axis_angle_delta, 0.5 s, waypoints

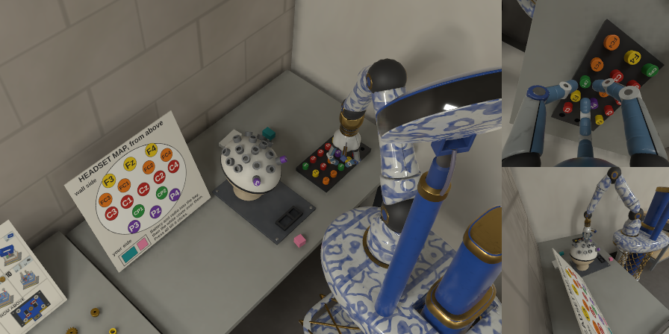R 421 -172 806, 1 1 -100, 99 15 1, 27, tips 0 -22 146, 18 11 147, -19 11 146. Base. Camera -359 807 2331, 49 -37 -79, -61 -79 -1

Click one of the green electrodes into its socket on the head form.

position: 0.0 -0.1 -3.1; rotation: -0.82 0.45 -0.35 1.6; gripper: 2.7; index: 0.0 -0.1 -0.1; middle: 0.0 -0.1 0.0
base: 0.0 0.0 0.0
